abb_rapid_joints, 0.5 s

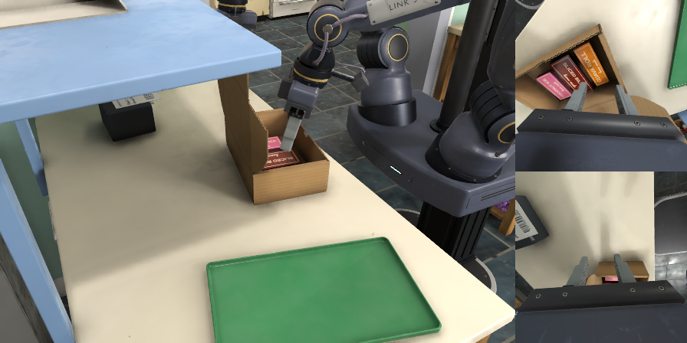R joints -3 19 5 85 -20 71 -70, 502 -224 162, 14 7 -99, -98 14 -13, 44. L joints -20 24 3 95 -24 56 -5, 496 92 121, 24 -9 -97, 60 80 8, 49. Torso joints 368. Base. Camera 830 719 542, -32 -75 -58, -92 40 -1
T_ROB_R: MoveAbsJ [-2.7,19.1,5.4,85.3,-19.8,70.6,-70.4], vmax, fine, tool0;
T_ROB_R: g_MoveTo 44.1;
T_ROB_L: MoveAbsJ [-19.6,24.2,2.9,95.0,-24.5,55.6,-4.9], vmax, fine, tool0;
T_ROB_L: g_MoveTo 49.0;
Set_torso [367.8];
Set_base [0.0,0.0,0.0];

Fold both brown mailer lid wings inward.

T_ROB_R: MoveAbsJ [-5.2,25.2,6.1,76.5,-20.4,74.2,-68.9], vmax, fine, tool0;
T_ROB_L: MoveAbsJ [-2.7,26.9,9.5,75.5,-20.4,72.6,-61.3], vmax, fine, tool0;
T_ROB_L: g_MoveTo 44.0;
